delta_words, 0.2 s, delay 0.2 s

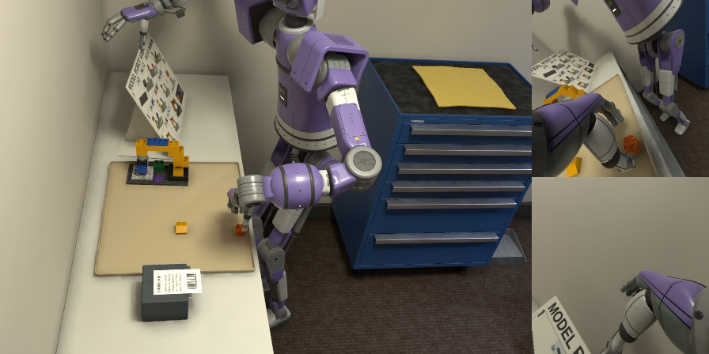R -356 784 1610, -35 92 -19, -82 -39 -42, 96, tips 15 -12 123, 21 106 124, 4 106 125, -13 107 122. L 48 1072 1158, -1 100 0, 25 1 -97, 61, tips 15 -9 125, 24 -84 125, 7 -84 126, -10 -40 66. Base. Camera 1990, 7 62 78, 99 -11 0

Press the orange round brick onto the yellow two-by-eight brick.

R right 0t500500500r500500500 L right 1 down 5 near 2 tipaway 0 close 1t500499500i500501500m500501500r500500499 B500500500
